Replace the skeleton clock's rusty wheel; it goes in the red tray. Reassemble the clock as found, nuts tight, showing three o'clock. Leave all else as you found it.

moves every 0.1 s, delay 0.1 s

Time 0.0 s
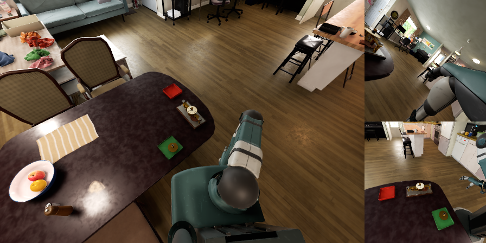C556 R570731333520588544546452575096t515488623i523605624m506606625e579634341

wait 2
Ri501500500
Ri502500500m501500500
Rm502500500
Rm502500500
hold
Ri501500500
hold
Rt500501500i500499500m500499500
R499495502500499500500t500511501i500485501m500488500
R497488504499498500500t500513501i500485501
R494482508498496501500t500514501i500487500m500488500
R490476513497494501500t500513500i500489500m500488500
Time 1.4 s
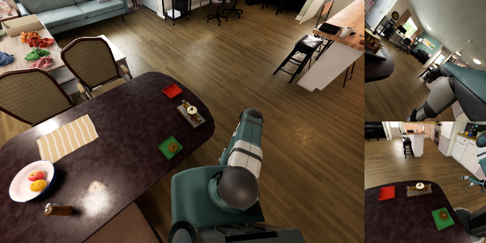C556 R569728334519588543545453576083t515497624i524593626m506597625e579632342

R486470518496492502500t500513500i500488500m500488500
R481466522494490502500t500512500i500488500m500488500
R481469526494489501500t500511500i500489500m500488500
R484476528496491501500t500510500i500495500m500489500
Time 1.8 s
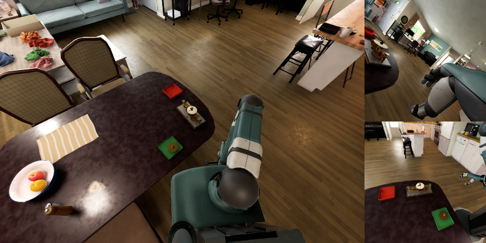C556 R564716341512591539537459584054t515512624i524579625m506583625e571612348

R487480529497493501500t500502500i500496500m500495500
R489481530496493501500t500502500m500496500
R487482527496493500500t500503499i500497499m500497499
R485482523497493500500t501518496i499491498m500491497
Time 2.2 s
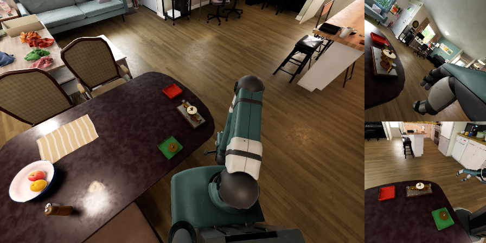C556 R558707353507594535527465590039t515519625i524572625m506573625e561589348

R483482521497494501500t500507499i500496500m500496499
R483482521496494501500t501516496i499493499m500493498
R477478521495492500500t499492502i501505501m500505502
R467472521494489500500
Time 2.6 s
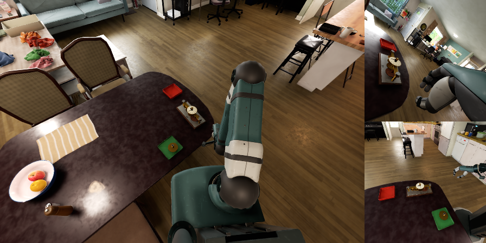C556 R551699363503595530518470594020t516531622i523566625m506566624e552573343

R459468517493488500500
R457467512493487500500t500495501
R456468506493487499500
R456469500493487499500
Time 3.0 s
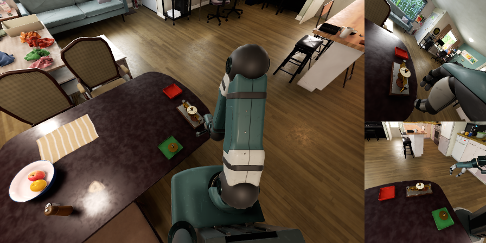C556 R536687370499598521501479598033t515523624i524571625m506571625e540553329

R457471495493488499500
R459472490493488499500
R463476489494489499500
R468481490495491499500
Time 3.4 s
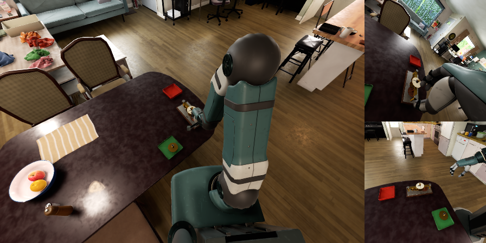C556 R518674368498599510483490598034t515522625i524571625m506572625e532540312

R472487494495492499500
R476492499496493499500
R483497500
R492499500499498500500
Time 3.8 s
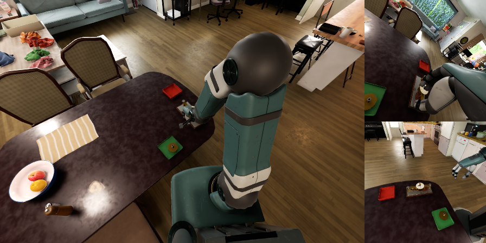C556 R507668365499600503470497595034t515522625i524571625m506572625e529536303

hold
hold
hold
R500502500
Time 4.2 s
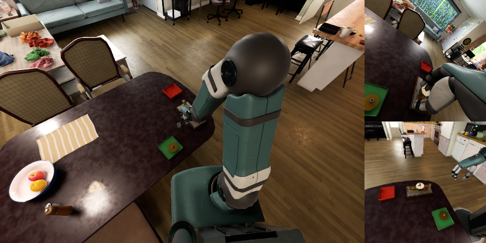C556 R505667365500600502469498595034t515522625i524571625m506572625e529536303

R500506500e500506500
R500511500e500512499
R500516500e501517499
R500520500e500520501
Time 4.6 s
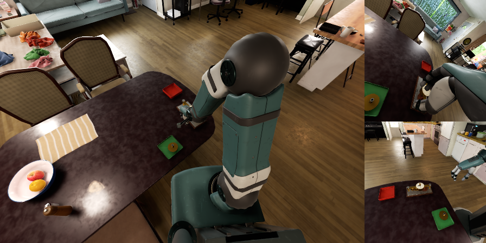C556 R504668365499600502469498595034t515522625i524571625m506572625e529536303

R500525500e499523505
R500525500e499523505
R500522500e500521502
R500520500e500520500
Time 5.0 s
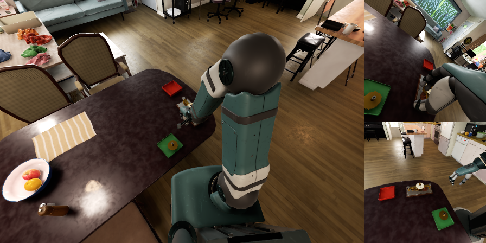C556 R504669365499600502469498595034t515522625i524571625m506572625e528536305

R501520500e500521500
R501521500e500521500
R500520500e500520499
R500520500e500520499
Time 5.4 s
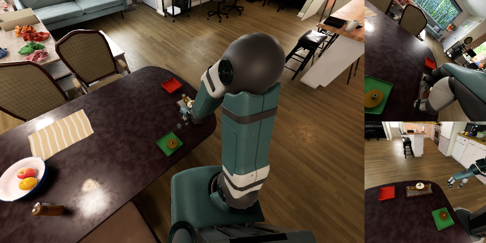C556 R505669365499600502469498595034t515522625i524571625m506572625e528537305

R500520500e500521500
R500520500e500520499
R500520500e500520499
R500520500e500520499
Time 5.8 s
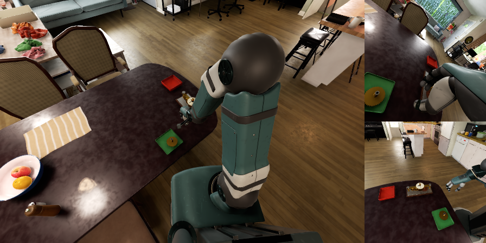C556 R505669365499600502469498595034t515522625i524571625m506572625e528536305

R500521500e500521500
R500521500e500521500
R500520500e500521500
R500520500e500520499
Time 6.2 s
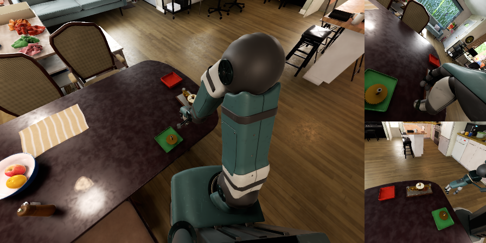C556 R504669365499600502469498595034t515522625i524571625m506572625e528537305

R500520500e500521499
R500518500e501519497
R501513500e502516494
R501507500e502510495
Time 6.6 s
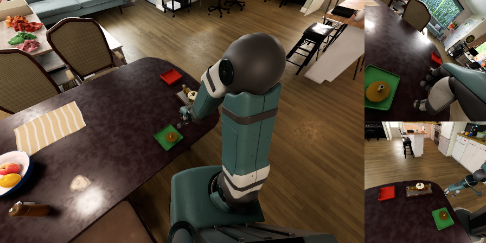C556 R504669365499600502469498595034t515522625i524571625m506572625e528536304

hold
R500501500
hold
hold
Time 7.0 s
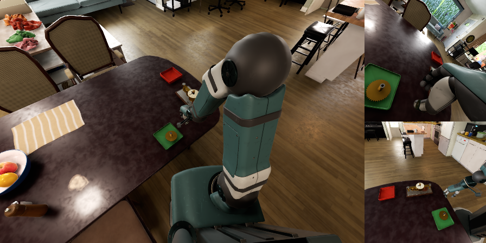C556 R505667365499600502469497595034t515522625i524571625m506572625e529535303

hold
B500500498
B501500492
B503500482
B505500470
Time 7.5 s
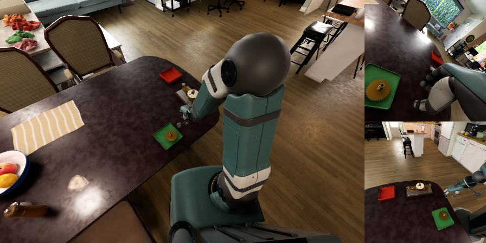C556 R505667365499600503469497595034t515522625i524571625m506572625e529536303

B507500459
R501500501 B508500450
B509500442
B510499435
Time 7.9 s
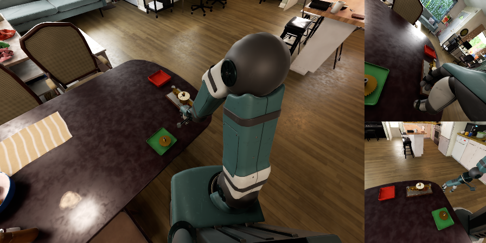C556 R505667366500600502469498595034t515522625i524571625m506572625e529536303

B512499429
R501501500500501500500 B513499425
B513499422
B513499420
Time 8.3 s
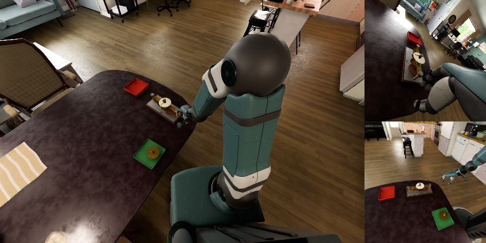C556 R505667366499600502469497595034t515522625i524571625m506572625e529536303

R500500500500500500500 B513499420
B513499422
B512499425
B511499430
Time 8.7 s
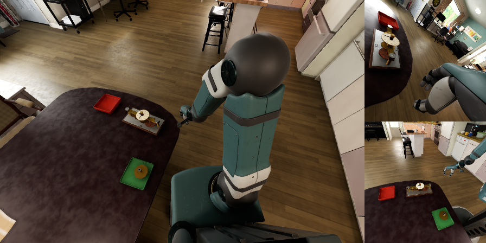C556 R505668366499600502470498595034t515522625i524571625m506572625e529536303

B510499436
B509499444
B508499452
B507500462
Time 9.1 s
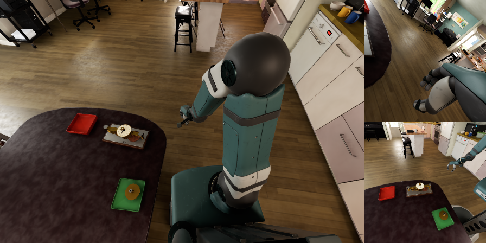C556 R505668366499600502469498595034t515522625i524571625m506572625e529536303

R500499499 B505500472
B503500482
hold
R499500500 B503500499
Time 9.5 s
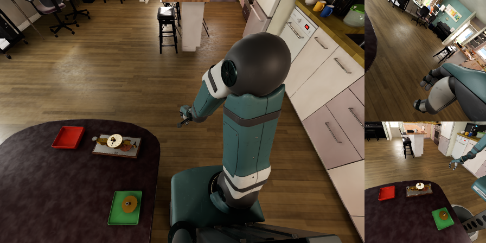C556 R505667365499600502469498595034t515522625i524571625m506572625e529536303

B508500501
B515500500
B521500501
B527500501
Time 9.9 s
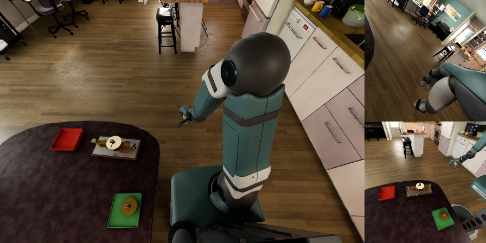C556 R504667366499600502469497595034t515522625i524571625m506572625e529536303

B533500501
B538500501
B543500501
B548500502
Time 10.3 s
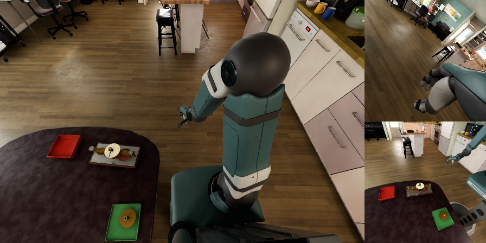C556 R504667366499600502469497595034t515522625i524571625m506572625e529536303

B553500502
B557500501
B561500501
B564500501
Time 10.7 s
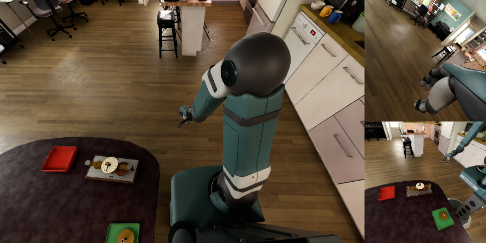C556 R504667366499600502469497595034t515522625i524571625m506572625e529536303

B567500501
B570500501
B572500502
B573500502
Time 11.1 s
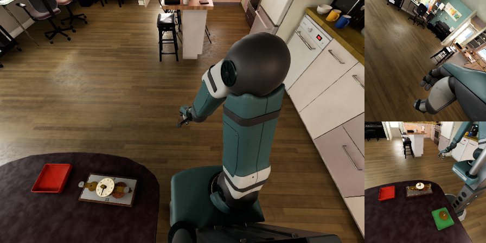C556 R504667366499600502469497595034t515522625i524571625m506572625e529536303

B574500501
B574500501
B575500501
B574500502
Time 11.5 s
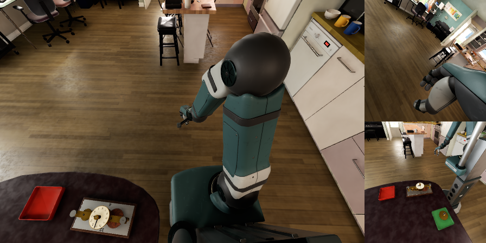C556 R504667366499600502469498595034t515522625i524571625m506572625e529536303

B573500502
B570500502
B569500501
B566500501
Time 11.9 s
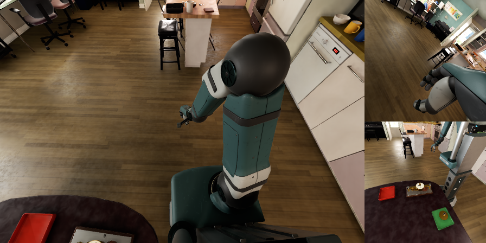C556 R504668365499600502469498595034t515522625i524571625m506572625e529536303

B563500501
B559500501
B556500501
B551500501
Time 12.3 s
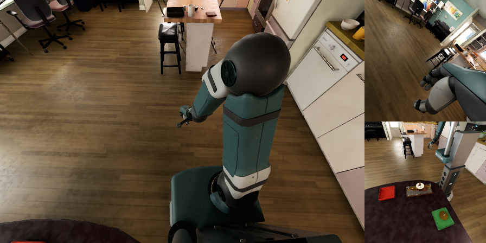C556 R504667365499600502469498595034t515522625i524571625m506572625e529536303

B546500501
B541500501
B536500501
B531500500
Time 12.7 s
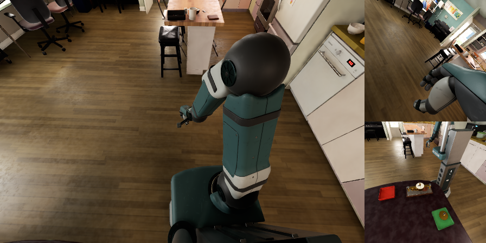C556 R504668365499600502469498595034t515522625i524571625m506572625e529536303

B525500500
B519500500
B512500500
B506500500
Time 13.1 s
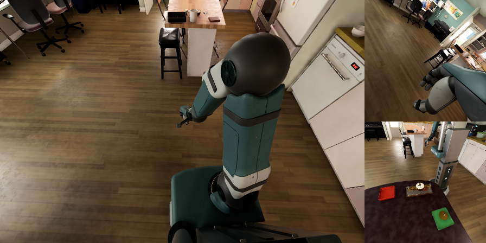C556 R504668365499600502469498595034t515522625i524571625m506572625e529536303

B502500501
B501500504
B503500508
B505500513
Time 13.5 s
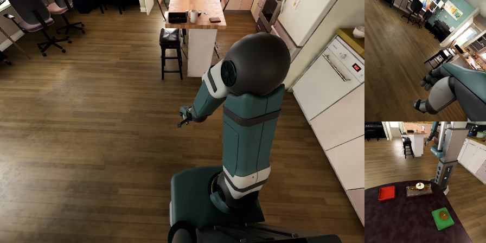C556 R504667366499600502469498595034t515522625i524571625m506572625e529536303

B507500518
B508500522
B509500527
B511500531
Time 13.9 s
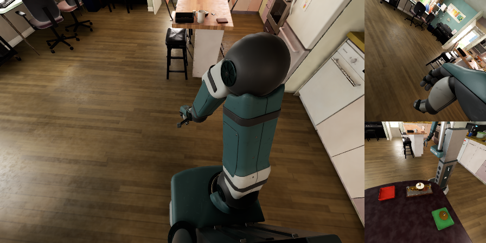C556 R504667366499600502469498595034t515522625i524571625m506572625e529536303

B513500536
R499500500 B514501540
R499500500500499500500 B515501544
B517501546
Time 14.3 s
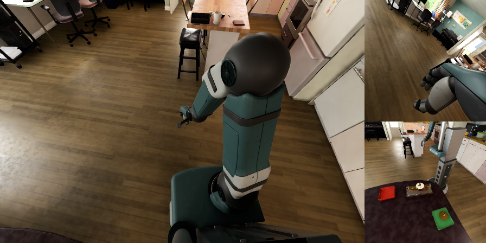C556 R504668365499600502469498595034t515522625i524571625m506572625e529536303

R500500500500500500500 B519501550
B520501554
B521501558
R500500499 B522501561
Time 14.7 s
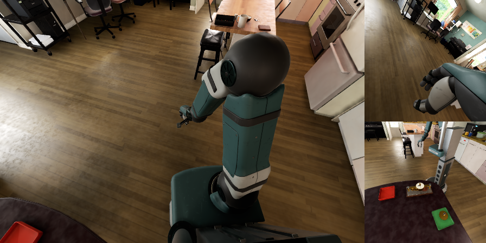C556 R504668365499600502469498595034t515522625i524571625m506572625e529536303

B523502564
B524502567
B525502569
B526502571
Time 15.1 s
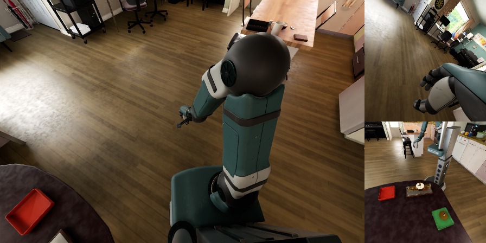C556 R504668365499600502469498595034t515522625i524571625m506572625e529536303

B527502574
R499500500 B528502577
B529502579
B530502581
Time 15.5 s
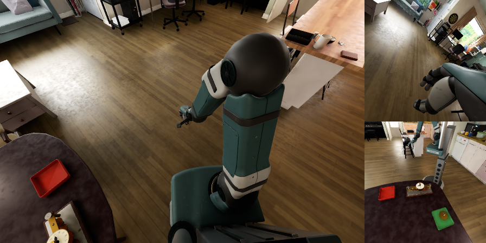C556 R504667365499600502469498595034t515522625i524571625m506572625e529536303

B530503583
B530503585
B530503583
B531503583
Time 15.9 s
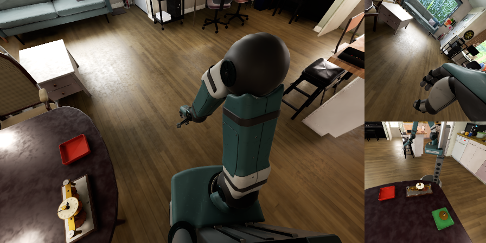C556 R504668365499600502469498595034t515522625i524571625m506572625e529536303

B532503586
B532503586
B531503586
B531503587
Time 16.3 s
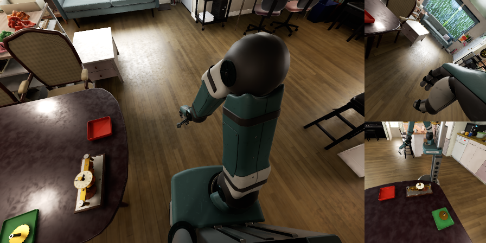C556 R504668365499600502469498595034t515522625i524571625m506572625e529536303

B532503587
B532503586
B531503586
B530503585
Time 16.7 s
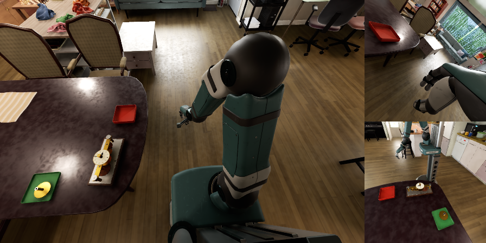C556 R504668365499600502469498595034t515522625i524571625m506572625e529536303

B530503584
B530503582
B530503581
B529503579
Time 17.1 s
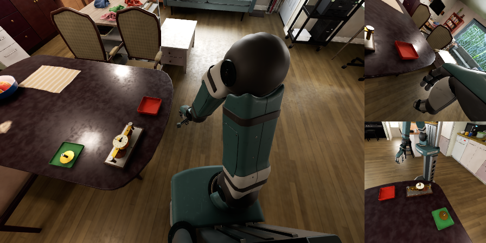C556 R504668365499600502469498595034t515522625i524571625m506572625e529536303

B528503577
B527503574
B526503572
B526503569
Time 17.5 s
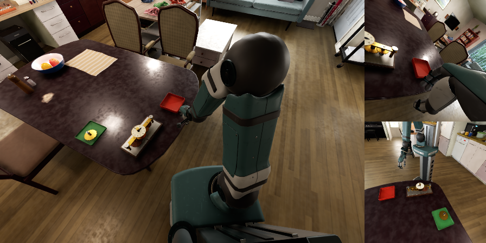C556 R504668365499600502469498595034t515522625i524571625m506572625e529536303

B525503566
B523503561
B522502558
B521502555
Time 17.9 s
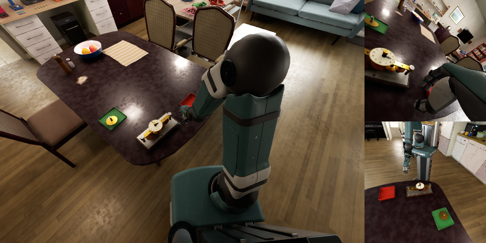C556 R504668365499600502469498595034t515522625i524571625m506572625e529536303

R500500500 B520502553
B518502549
B517502545
B516502541
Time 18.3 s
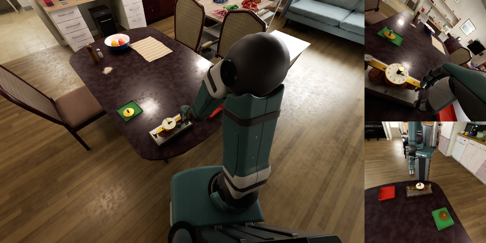C556 R504668365499600502469498595034t515522625i524571625m506572625e529536303

B515502538
R500500500 B513502534
B511502529
B510502526
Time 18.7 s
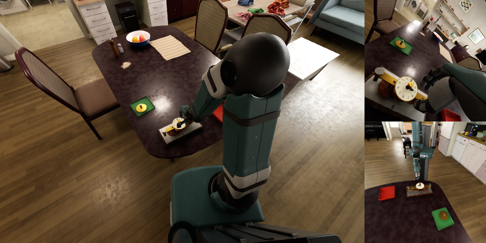C556 R504668365499600502469498595034t515522625i524571625m506572625e529536303

R501500500 B509501523
B507501519
B505501515
B504501512
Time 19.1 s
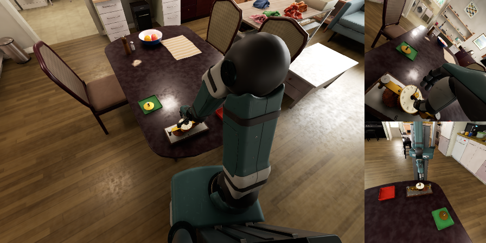C556 R505668365499600502469498595034t515522625i524571625m506572625e529536303

B502501509
hold
hold
R501499500500502501500 B500500500
